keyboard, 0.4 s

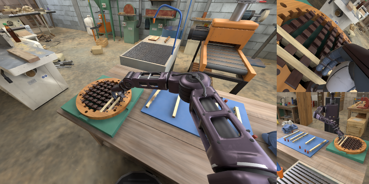R -130 458 414, -3 100 3, -88 -4 47, 24, tips 13 20 104, 20 56 106, 5 57 105, -8 36 48, -18 35 43. Base. Camera 536, 0 70 71, 100 0 0

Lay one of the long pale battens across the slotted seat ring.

> d59 r12 s9 l1 x1 thumb 0 2 0 index 0 -1 0 ring 0 -1 5 little -1 0 2
